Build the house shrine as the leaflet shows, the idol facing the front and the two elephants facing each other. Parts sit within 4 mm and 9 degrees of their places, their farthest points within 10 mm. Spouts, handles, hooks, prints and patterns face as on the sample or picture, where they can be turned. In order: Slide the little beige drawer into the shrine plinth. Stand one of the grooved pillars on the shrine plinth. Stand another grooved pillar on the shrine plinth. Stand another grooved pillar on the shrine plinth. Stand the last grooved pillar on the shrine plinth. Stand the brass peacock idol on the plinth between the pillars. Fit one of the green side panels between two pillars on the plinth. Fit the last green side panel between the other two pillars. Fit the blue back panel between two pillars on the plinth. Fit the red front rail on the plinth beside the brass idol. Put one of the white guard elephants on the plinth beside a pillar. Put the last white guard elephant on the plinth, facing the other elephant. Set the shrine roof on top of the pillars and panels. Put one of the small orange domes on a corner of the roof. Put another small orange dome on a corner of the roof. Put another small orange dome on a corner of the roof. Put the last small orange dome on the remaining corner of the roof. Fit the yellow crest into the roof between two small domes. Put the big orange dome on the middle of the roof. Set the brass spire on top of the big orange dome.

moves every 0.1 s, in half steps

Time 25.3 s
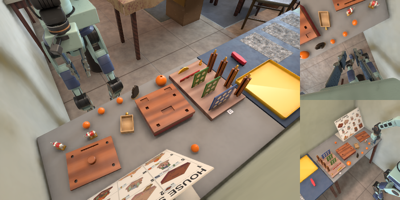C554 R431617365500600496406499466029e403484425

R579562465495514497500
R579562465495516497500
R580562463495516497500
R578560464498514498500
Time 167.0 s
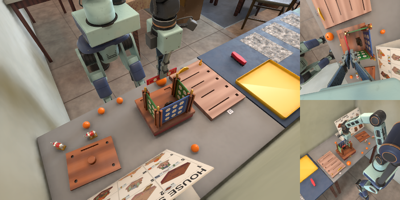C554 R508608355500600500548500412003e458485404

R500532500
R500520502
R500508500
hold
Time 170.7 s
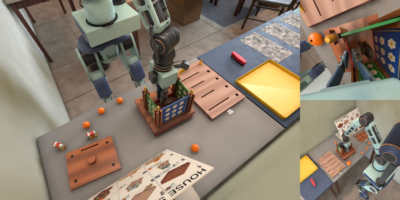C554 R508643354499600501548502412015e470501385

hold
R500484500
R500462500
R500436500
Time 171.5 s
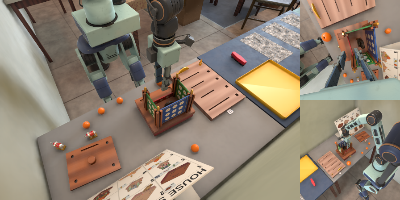C554 R507616354499600501547501412041e461489397

R482406491500512502500
R461434481500524502500
R439464474501538504500
R419500464501550506500
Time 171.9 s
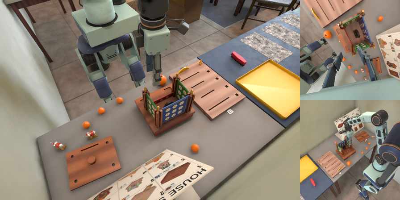C554 R499604351498600501531502405060e455483405

R410524459499558506500
R406536458499560506500
R404540459497558507500
R403540457495558507500
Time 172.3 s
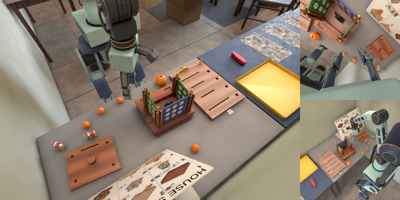C554 R476612341494600503482501402060e452485401

R406538458495560507500
R408538458495560505500
R406540458495558505500
R405540456493558507500
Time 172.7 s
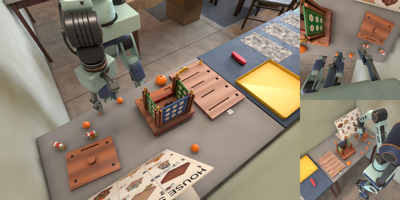C554 R456620332492600503441498419060e450489394

R408538458493560507500
R405538456493560507500
R403540457493558507500
R407540456493558506500
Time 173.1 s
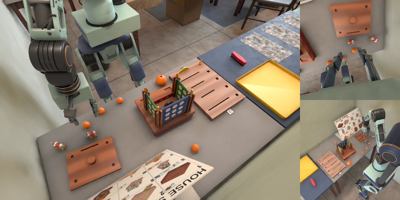C554 R435629323488599504412491453060e448496384

R408538458491558506500
R408538458491558508500
R410538459491558508500
R412536459491556506500
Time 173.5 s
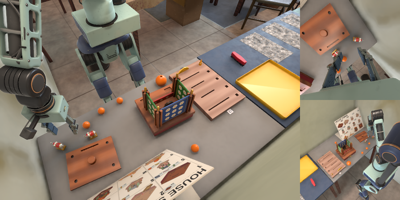C554 R415637314485599504401485497060e444506373

R419534464491550506500
R437530472493538506500
R459528480495526503500
R480520490496512503500
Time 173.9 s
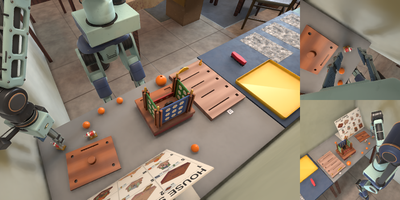C554 R403643309484599505404483522060e440515366

R493516495
R500510498498500500500
hold
hold
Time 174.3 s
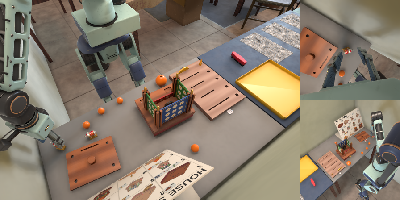C554 R402646309484599504404483524060e440517365

hold
R502514502500496502500
R503528504500494502500
R502534502
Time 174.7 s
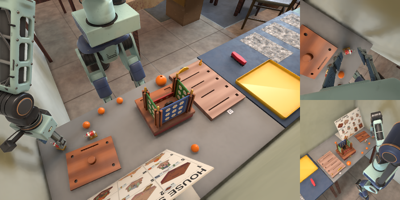C554 R402649309483598504404482521060e440518364

R500532500
R500524500
R500516500
R500508500
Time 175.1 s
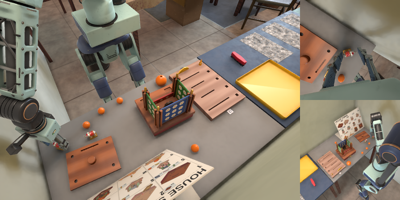C554 R402654309483598504404482521060e440522362

hold
hold
R500500500500500500460
R500500500500500500460
R500500500500500500460
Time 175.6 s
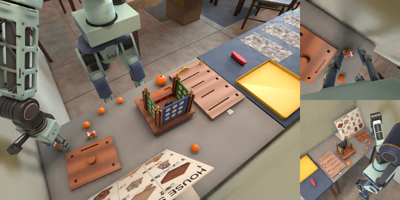C554 R402654309483598503404482521052e440522362

R500500500500500500460
R500500500500500500490
R500500500500500500490
R500500500500500500490
